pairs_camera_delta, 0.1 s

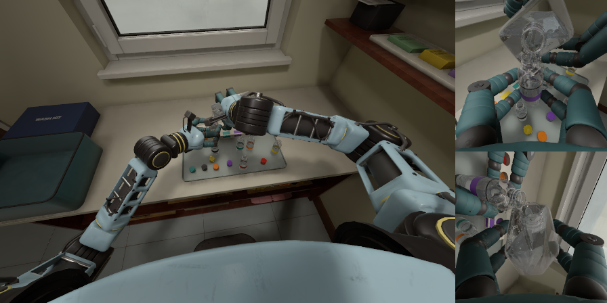R -4 -142 505, -25 -32 91, -30 -87 -39, 50, tips 19 -33 131, 19 33 131, -19 33 131, -19 -33 131. L -49 -80 531, 62 -38 69, 75 55 -37, 23, tips 19 18 130, 19 -20 130, -19 -22 130, -19 21 131. Base. Head -8 56. Camera 603, 0 -56 -83

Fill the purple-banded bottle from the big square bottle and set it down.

R: position x=+0 y=+0 z=-1 rotation rx=+0.2 ry=+0.1 rz=-0.1 grip=-15 thumb thumb_x=+0 thumb_y=+19 thumb_z=-4 index index_x=+0 index_y=-27 index_z=-8 middle middle_x=+0 middle_y=-28 middle_z=-8 ring ring_x=+0 ring_y=+28 ring_z=-8 | L: position x=+0 y=+0 z=+0 grip=-15 thumb thumb_x=+0 thumb_y=-16 thumb_z=-6 index index_x=+0 index_y=+25 index_z=-11 middle middle_x=+0 middle_y=+25 middle_z=-11 ring ring_x=+0 ring_y=-25 ring_z=-10 | base forward=+0 left=+0 turn_left=+0.0
